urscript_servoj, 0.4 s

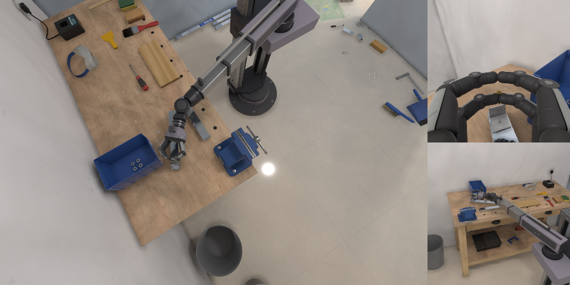R joints 73 147 158 82 -31 7, 463 -915 113, 74 -67 -7, -67 -74 0, 0, tips 18 -8 130, 18 6 130, -18 7 130, -18 -7 130. Torso joints 681. Camera 714 -808 948, -26 11 -96, 52 85 -4
servoj([1.2713, 0.147, 0.158, 1.4333, -0.5376, 0.1223])
rq_move(255)
set_thumb([0.018, -0.008, 0.130])
set_index([0.018, 0.006, 0.130])
set_middle([-0.018, 0.007, 0.130])
set_ring([-0.018, -0.007, 0.130])
set_torso([0.681])

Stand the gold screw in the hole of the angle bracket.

servoj([1.2720, 0.146, 0.158, 1.4352, -0.5386, 0.1206])
set_thumb([0.018, -0.006, 0.129])
set_index([0.018, 0.004, 0.129])
set_middle([-0.018, 0.005, 0.129])
set_ring([-0.018, -0.005, 0.129])
set_torso([0.639])
